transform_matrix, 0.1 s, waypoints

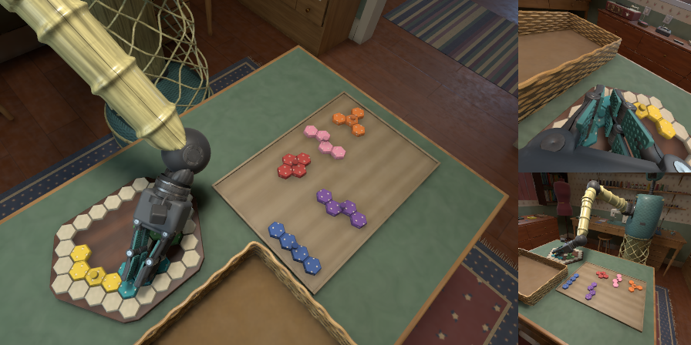R 890 -611 61, 29 -81 -52, -94 -33 0, 13. Camera 1124 -614 676, -31 43 -85, 74 67 7
matrix: 0.175 -0.942 0.286 0.890 -0.489 -0.335 -0.805 -0.611 0.854 0.001 -0.520 0.061; gripper: 0.013

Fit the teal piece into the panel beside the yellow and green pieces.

matrix: 0.174 -0.939 0.296 0.890 -0.478 -0.343 -0.808 -0.611 0.861 -0.001 -0.509 0.059; gripper: 0.008
